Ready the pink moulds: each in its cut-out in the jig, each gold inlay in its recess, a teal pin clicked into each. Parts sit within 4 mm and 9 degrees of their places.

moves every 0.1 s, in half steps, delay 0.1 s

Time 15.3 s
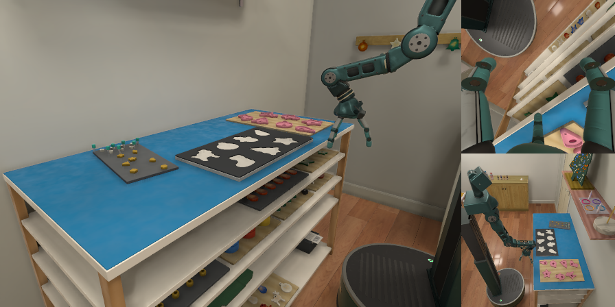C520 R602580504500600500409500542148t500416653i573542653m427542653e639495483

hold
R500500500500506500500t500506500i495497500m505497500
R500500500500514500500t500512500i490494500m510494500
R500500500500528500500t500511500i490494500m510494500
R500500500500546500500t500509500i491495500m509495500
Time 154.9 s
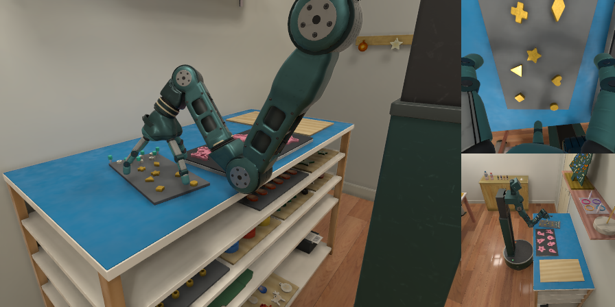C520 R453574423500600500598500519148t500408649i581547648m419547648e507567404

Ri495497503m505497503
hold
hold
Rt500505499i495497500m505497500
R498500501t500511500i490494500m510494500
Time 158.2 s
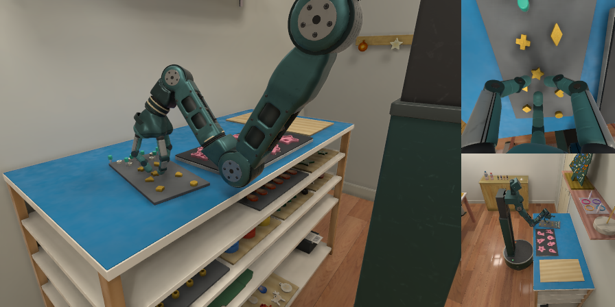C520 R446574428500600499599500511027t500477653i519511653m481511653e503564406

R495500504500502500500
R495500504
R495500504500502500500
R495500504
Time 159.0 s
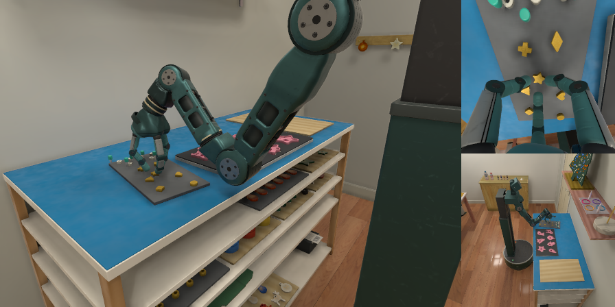C520 R444574430500600499600500508028t500477653i519511653m481511653e501563407

R495500504501502502500
R495498504
R495500504
R495500504
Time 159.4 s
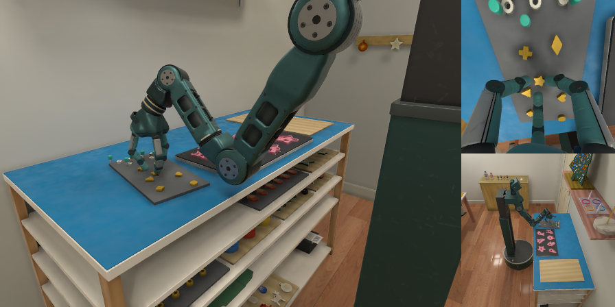C520 R443574431500600500600500507028t500477653i519511653m481511653e501563408

R497500502500502500500
hold
hold
hold
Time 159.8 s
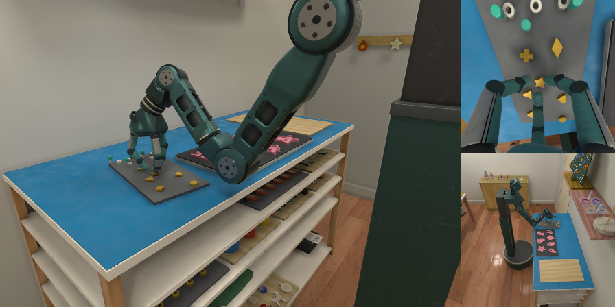C520 R442574431499600500600501506028t500477653i519511653m481511653e501562408

hold
R500502500
Re505494496
Re508488494
Re508486494
Re511486494
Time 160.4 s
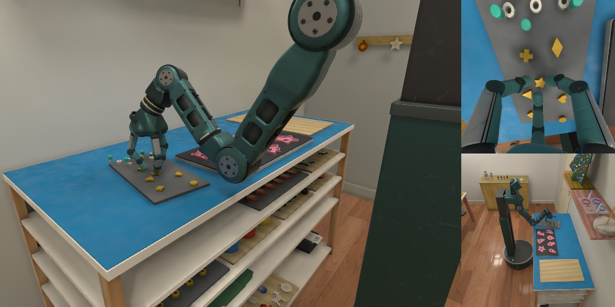C520 R442574431500600500600500506028t500477653i519511653m481511653e502561407

Re512484493
Re514482492
Re514480492
Re515476491
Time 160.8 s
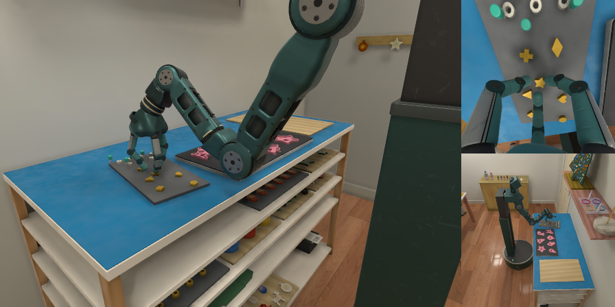C520 R442574431500600500600500506028t500477653i519511653m481511653e505557405

Re515474491
Re515472491
Re517470489
R500502500500500500500e517468489
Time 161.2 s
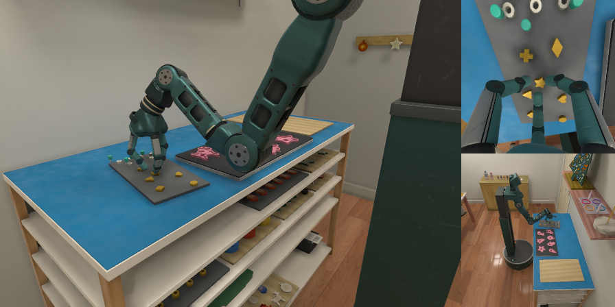C520 R442575431500600500600500506028t500477653i519511653m481511653e508551403

Re515466491
Re515466491
Re515466491
Re514466492
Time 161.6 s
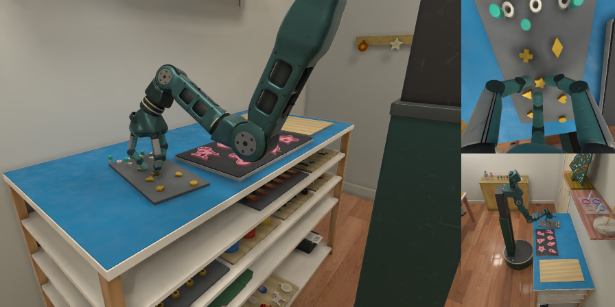C520 R442575431500600500600500506028t500477653i519511653m481511653e511543401

Re512466493
Re512466493
Re511464494
Re511462494
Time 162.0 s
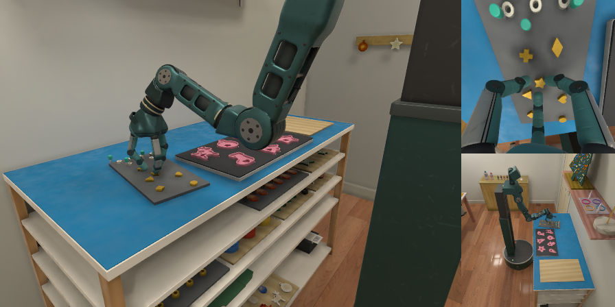C520 R442575431500600500600500506028t500477653i519511653m481511653e514536400

R500498500e509462495
Re508462494
Re506462495
Re506462495
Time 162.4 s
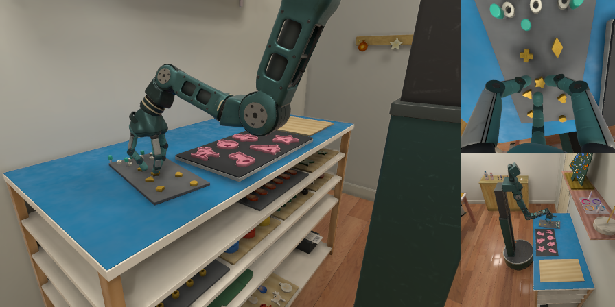C520 R442575431500600500600500506028t500477653i519511653m481511653e515527399

Re505462496
Re503462498
Re503460498
Re502458499
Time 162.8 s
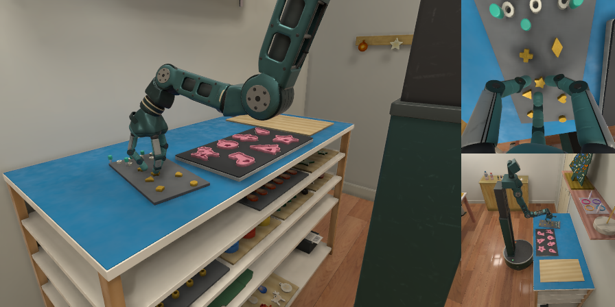C520 R442575431500600500600500506028t500477653i519511653m481511653e516519398

Re500464500
Re500472500
R500498500e500478500
Re500480500
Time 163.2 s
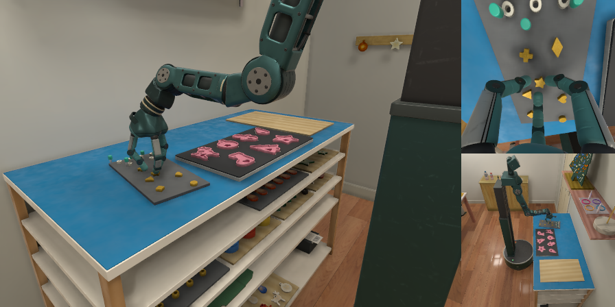C520 R442575431500600500600500506028t500477653i519511653m481511653e516512398

R500498500e498484501
Re498486501
hold
hold
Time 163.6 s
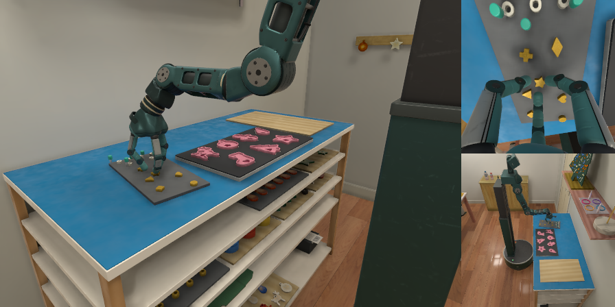C520 R442575431500600500600500506028t500477653i519511653m481511653e516509398

hold
hold
R503506500
R504512502
R504516502
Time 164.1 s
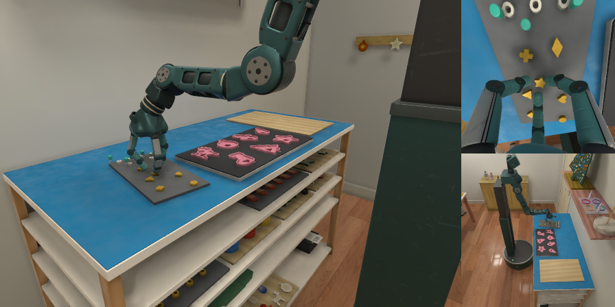C520 R442575431500600500600500506028t500477653i519511653m481511653e516509398

R501514502
R500508500
R500504500
hold
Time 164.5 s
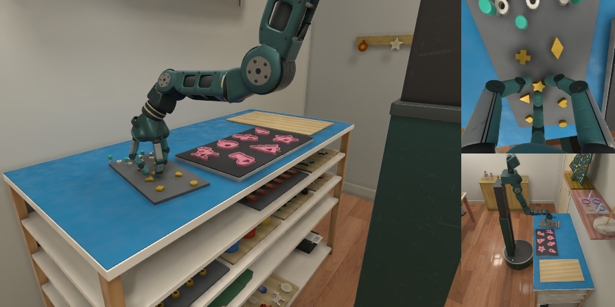C520 R443578431500600500600500506028t500477653i519511653m481511653e516509399

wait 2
R500500500t500503500i497498500m503498500
Rt500505500i495497500m505497500
Rt500505500
Rt500505500i495497500m505497500
